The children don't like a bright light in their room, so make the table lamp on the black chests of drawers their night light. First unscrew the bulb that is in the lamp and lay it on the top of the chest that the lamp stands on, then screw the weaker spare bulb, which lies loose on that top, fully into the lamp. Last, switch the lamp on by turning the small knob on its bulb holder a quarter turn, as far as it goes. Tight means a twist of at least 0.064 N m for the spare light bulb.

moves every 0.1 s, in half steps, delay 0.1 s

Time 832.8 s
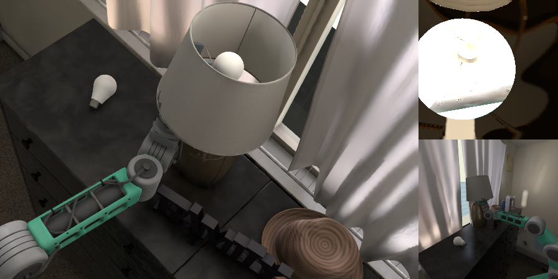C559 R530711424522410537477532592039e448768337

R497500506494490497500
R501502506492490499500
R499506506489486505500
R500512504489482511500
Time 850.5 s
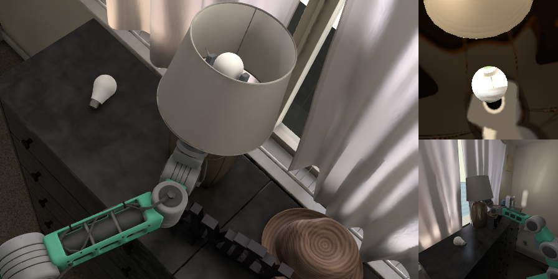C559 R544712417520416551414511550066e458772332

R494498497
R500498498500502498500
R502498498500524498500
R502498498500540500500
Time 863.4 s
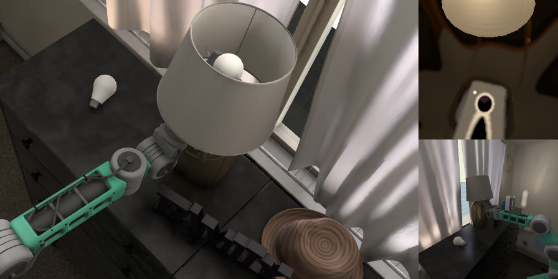C559 R543712417544417534456513589066e442763335

R502502500500450502500
R500500500500438500500
R500498500500430498500
R498498500498434498490
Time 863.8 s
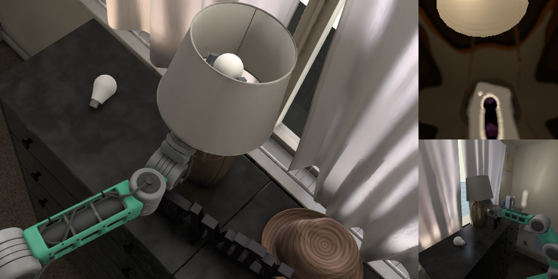C559 R543712417531417547427511567066e452767332

R498500498498450498500
R496500496500470498500
R498500498500494498500
R502500498500516498500
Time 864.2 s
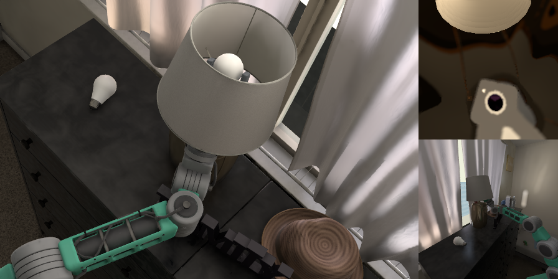C559 R543712417514417554410512542058e462774332

R502500498500534500500
R502500498500546500500
R502500498500556500500
R502500498500558500500
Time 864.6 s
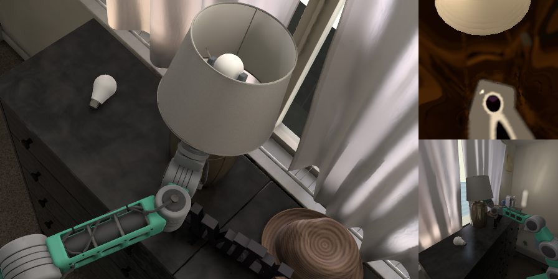C559 R543712417528417548425513565058e450766332

R500502500500554500500
R500502500500546502508
R500502498502534502500
hold
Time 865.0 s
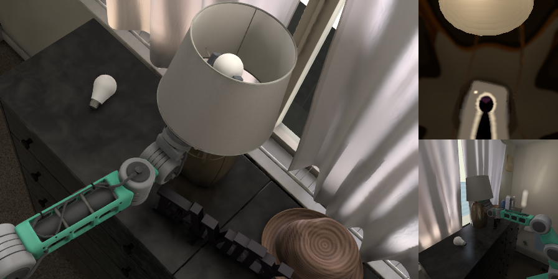C559 R543712417543417536453513587058e441762334

R502502500502494500500
R502500500500472500500
R502498502500452500500
R500498500500438500500
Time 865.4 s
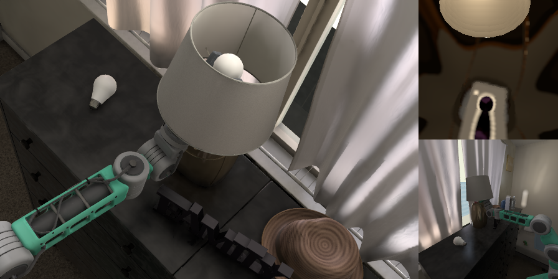C559 R543712417540417539446513583066e445763333

R498498498500430500500
R498500498500434498490
R496500498498448498500
R496500498498468498500
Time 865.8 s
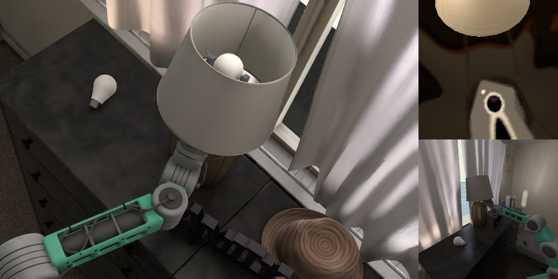C559 R544712417520417552414511551066e459772332

R496498496500492498500
R500498496500514498500
R502498496500532498500
R502498496500544500500
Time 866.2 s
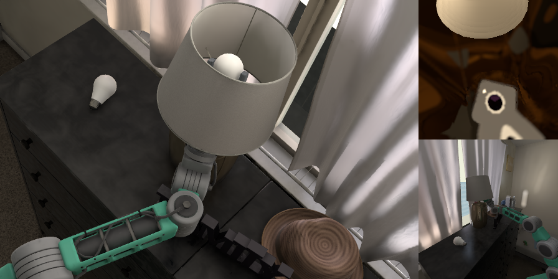C559 R543712417518417553414512549058e457771331

R500498498500554500500
R498500500500558500500
R500500500500556500500
R500500498500548500500
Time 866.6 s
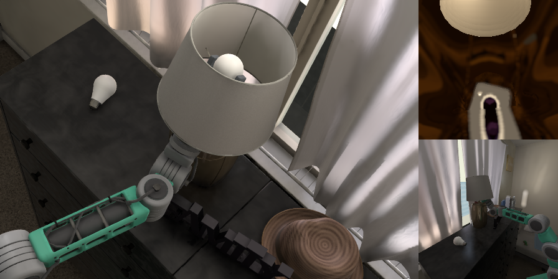C559 R543712417537417543439513578058e444763332

R498500498502534500500
R498500500502522500500
hold
hold
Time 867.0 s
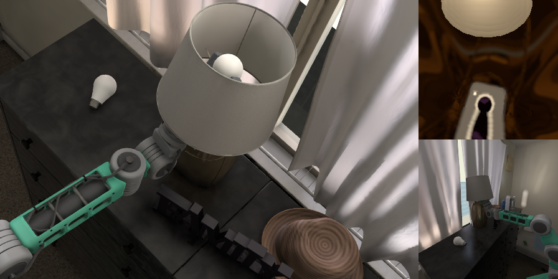C559 R543712417545417534457513590058e441762335

R500500498502500500500
hold
hold
R500500498502488502508
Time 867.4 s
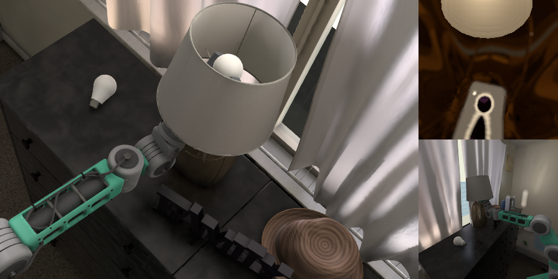C559 R543712417545417533459513590058e441762335

R500500498502474502500
R500500498502456500500
R500500498500440500500
R498498498500432500500
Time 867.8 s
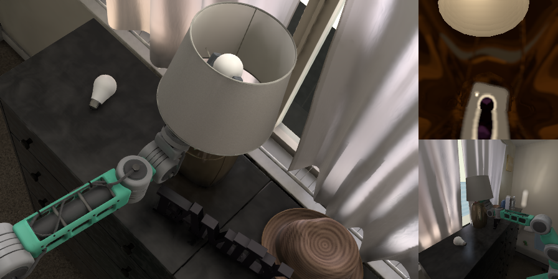C559 R543712417540417540444512582058e444763333

R498498498500430500492
R498500500500442498500
R498502498500460498500
R496500498500484498500
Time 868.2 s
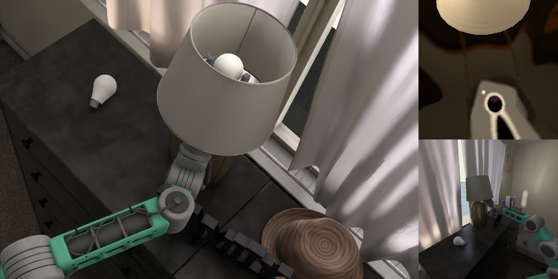C559 R544712417517417553412512546063e461773332

R500500498498506498500
R502500496500528500500
R502500496500542500500
R500502500500552500500
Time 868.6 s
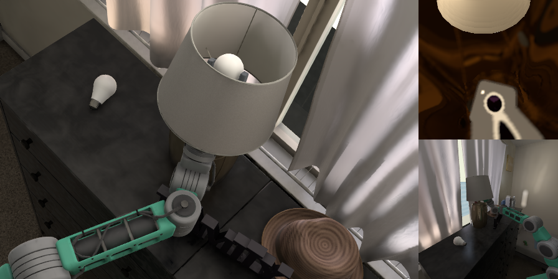C559 R543712417521417552417512554058e455769331

R502502498500558500500
R500502498500556500500
R500502500500550502508
R500502500502540502500
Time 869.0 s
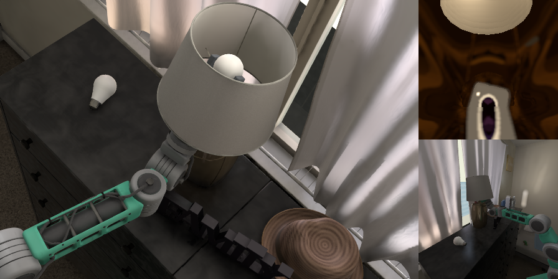C559 R543712417539417540444513582058e443762333

R498500498502524500500
R500500500502502500500
R500500502502482502500
R502500502500460502500
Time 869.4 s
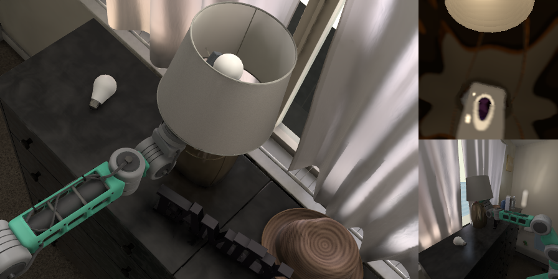C559 R543712417544417535454513588066e441762334

R502498500500442500500
R502498498500432498500
R498500498500430498490
R496500498498442498500
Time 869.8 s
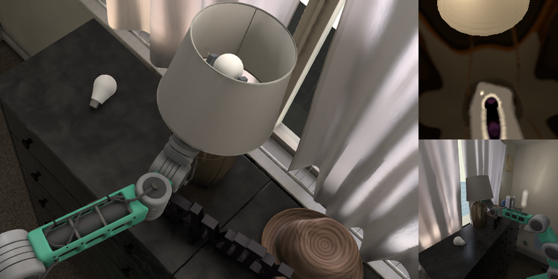C559 R544712417530417547427511567066e450766331

R496500498498458498500
R496498498500484498500
R502500498500506498500
R502500498500526500500
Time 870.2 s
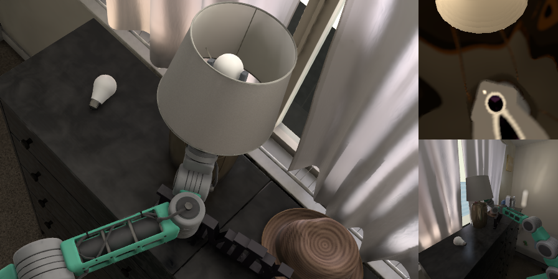C559 R543712417515417554411512543058e461773331

R502500496500540500500
R500502498500552500500
R502502498500558500500
R500502498500558500500
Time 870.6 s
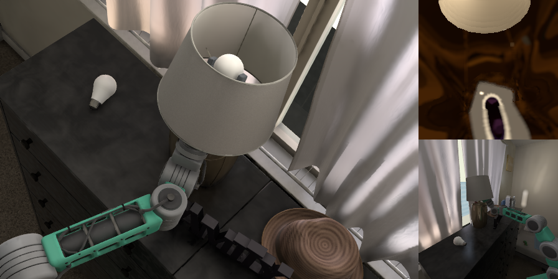C559 R543712417530417547428513568058e448765331

R500502498502552502508
R500502500502540502500
R500502500502526502500
R500500500502506500500
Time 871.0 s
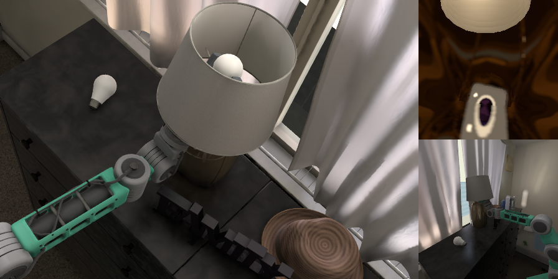C559 R543712417544418536453513587062e441762334

R498498502500484500500
R502500500500462500500
R502500498500446500500
R500500500500436500500
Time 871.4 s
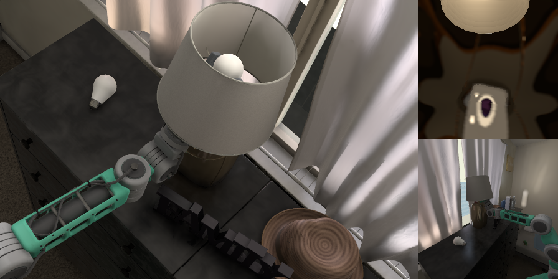C559 R543712417541417539446513583066e443762333

R498498498500430500490
R496498498500438498500
R498500498498454498500
hold
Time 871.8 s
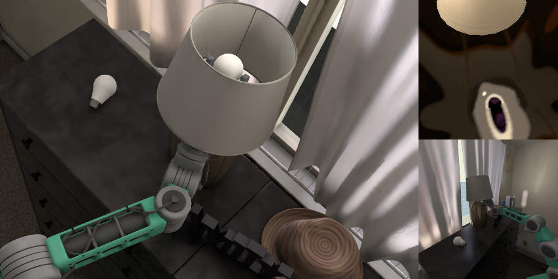C559 R543712417518417553413512548066e460773331

R498498498500500498500
R498498498500522498500
R502498496500538500500
R500498498500550500500
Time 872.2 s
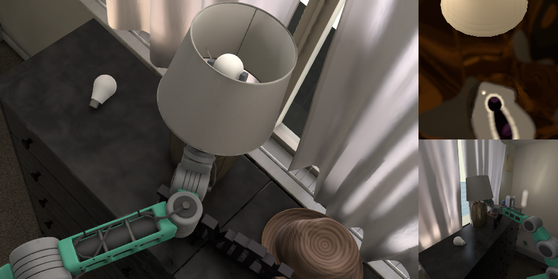C559 R543713417520418553415513552058e456769331

R500498498502558500500
R500498498502556500500
R498498498500552500508
R500498498500544500500
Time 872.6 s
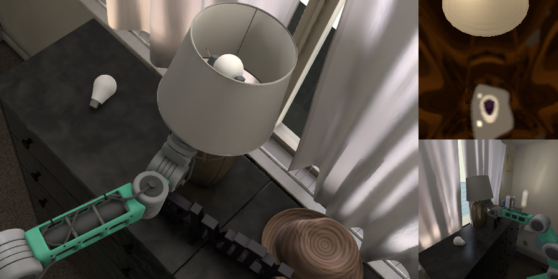C559 R543713417537418543438513578058e445763332

R498498500502532500500
R498498500502510500500
R498498498502488500500
R502500498502466502500
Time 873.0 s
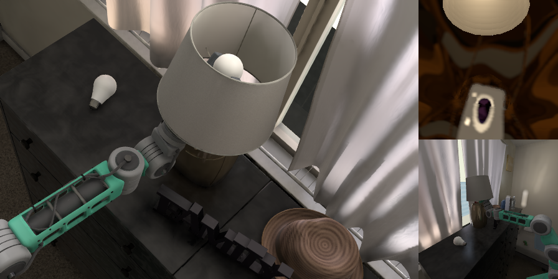C559 R543712417545417535456513589066e441762334

R504502502500448502500
R502502502500436500500
R498498498500430498500
R498500498498436498490
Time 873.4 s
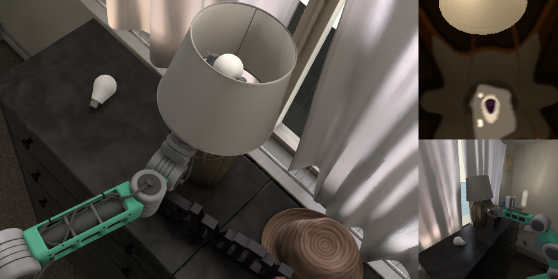C559 R543712417530418548426511566066e453767331

R498502498498452498500
R496500500500472498500
R498500500500496498500
R500500498500518498500
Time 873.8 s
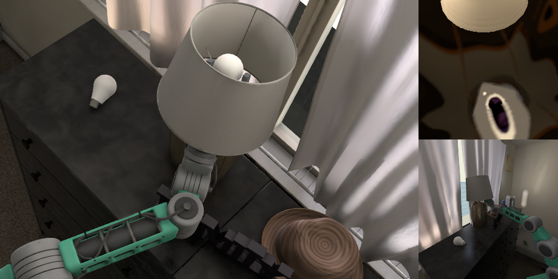C559 R543712417515418555410512543066e461774331

R500498498500536500500
R502498498500548500500
R500500498500556500500
R500500498500558500500
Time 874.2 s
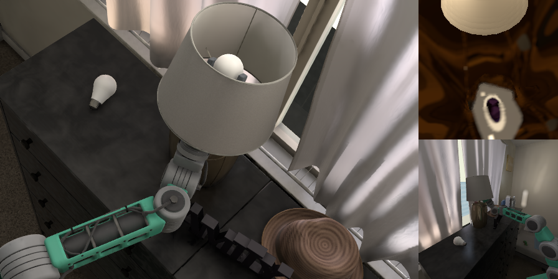C559 R543712417529418549426513566058e449765331

R500500498500554502500
R500500500502544502500
R498500500502532500500
R500500500502520500500
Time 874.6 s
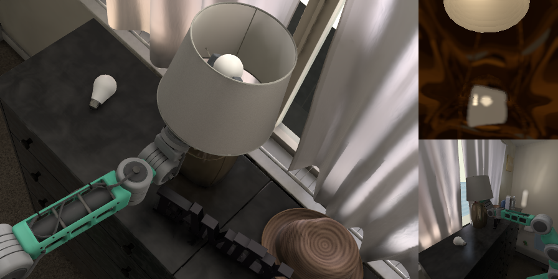C559 R543713417544418536453514587058e441762334

hold
R500500498
hold
hold
R500500498502488500508
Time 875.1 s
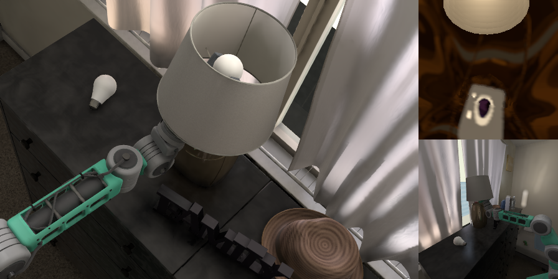C559 R543713417546418533459514590058e440762335

R502500500502474500500
R502500500502456502500
R502500500500440502500
R500498498500432500500
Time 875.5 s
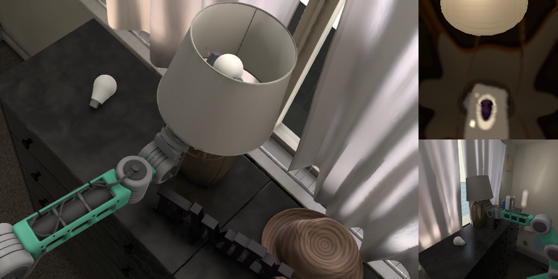C559 R543713417538418542440512579066e446764332

R498498498500430498490
R496500498500442498500
R498502498498460498500
R496500498498484498500
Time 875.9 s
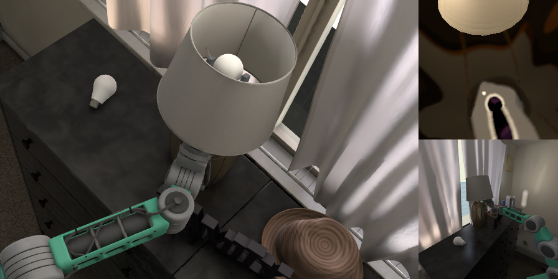C559 R543712417518418554412512547061e461773331

R500500498500506498500
R502500498500528498500
R502500498500542500500
R502500498500552500500
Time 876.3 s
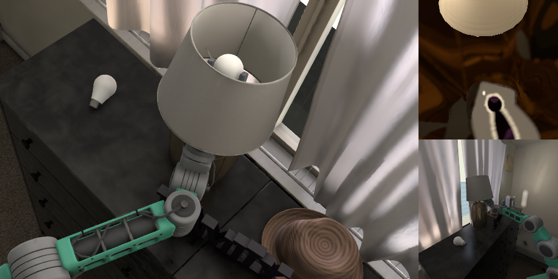C559 R543712417519418553415513551058e458771331

R502500498500558500500
R500502498500556500500
R498502498500552502508
R500502500502538502500
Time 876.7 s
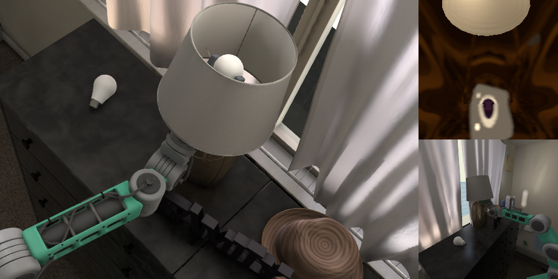C559 R543712417540418541445514582058e442762333

R500500500502524500500
R500500500502502500500
R500500500502482502500
R502500500500460502500
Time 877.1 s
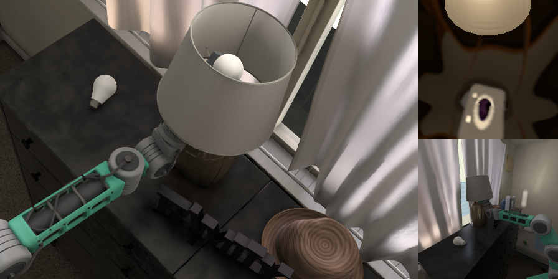C559 R543713417545418535454513588066e441762334

R502500500500442500500
R500500498500432498500
R498498498500430498490
R496500498498442498500
